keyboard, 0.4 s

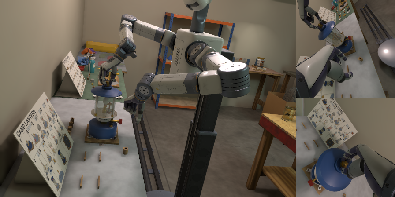R -155 408 1314, 1 100 0, -83 1 -56, 16, tips 13 31 124, 24 62 125, 5 62 125, -10 42 56, -22 42 51. L 13 475 1060, 0 100 0, 40 0 -92, 27, tips 15 -18 125, 15 -76 125, 6 -43 74, -10 -40 66, -21 -39 60. Base. Camera 1538, 5 33 94, 99 -15 0

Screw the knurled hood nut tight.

R> a1 e34 x15 thumb 1 1 0 L> x1
